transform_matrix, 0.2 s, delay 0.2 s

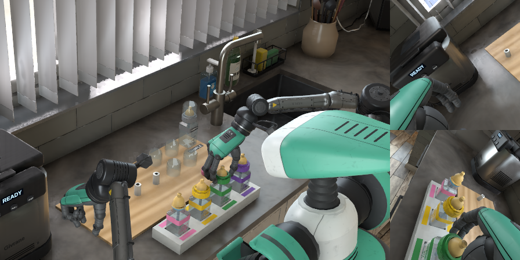R 420 -149 120, 1 -1 -100, 31 95 0, 44, tips 14 16 124, 23 75 125, 6 75 125, -10 43 56, -22 42 51. L 427 336 223, -1 0 -100, -100 -1 1, 34, tips 15 -22 124, 23 -71 125, 6 -71 125, -10 -40 66, -22 -39 59. Base. Camera -411 1057 1131, 53 -68 -51, -76 -64 7
right matrix: -0.949 0.314 0.008 0.420 0.314 0.949 -0.005 -0.149 -0.009 -0.003 -1.000 0.120; gripper: 0.044; thumb: 0.014 0.016 0.124; index: 0.023 0.075 0.125; middle: 0.006 0.075 0.125; ring: -0.010 0.043 0.056; little: -0.022 0.042 0.051
left matrix: 0.013 -1.000 -0.008 0.427 -1.000 -0.013 -0.002 0.336 0.002 0.008 -1.000 0.223; gripper: 0.034; thumb: 0.015 -0.022 0.124; index: 0.023 -0.071 0.125; middle: 0.006 -0.071 0.125; ring: -0.010 -0.040 0.066; little: -0.022 -0.039 0.059
base: 0.000 0.000 0.000

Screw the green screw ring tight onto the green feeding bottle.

right matrix: -0.919 0.394 0.009 0.421 0.394 0.919 -0.001 -0.149 -0.008 0.003 -1.000 0.118; gripper: 0.053; thumb: 0.015 0.011 0.124; index: 0.023 0.080 0.125; middle: 0.006 0.080 0.125; ring: -0.010 0.042 0.057; little: -0.021 0.042 0.051
left matrix: 0.013 -1.000 -0.008 0.428 -1.000 -0.013 -0.001 0.336 0.001 0.008 -1.000 0.223; little: -0.021 -0.039 0.059
